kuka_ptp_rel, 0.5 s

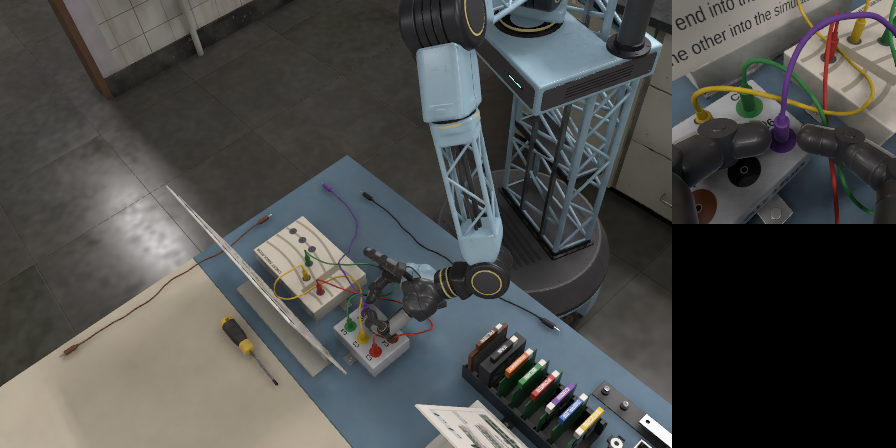R joints -37 65 22 99 78 -75 67, 662 425 59, 79 -37 -50, -43 -90 -2, 18, tips 0 -22 158, 30 124 157, 0 20 160, -30 124 157. Torso joints 577. Base. Camera 817 1086 1157, -12 -63 -77, -93 34 -13

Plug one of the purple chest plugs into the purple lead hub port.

PTP_REL {A1 3.45, A2 -2.04, A3 2.34, A4 0.60, A5 1.85, A6 4.88, A7 -3.78}
GRIP(19.2)
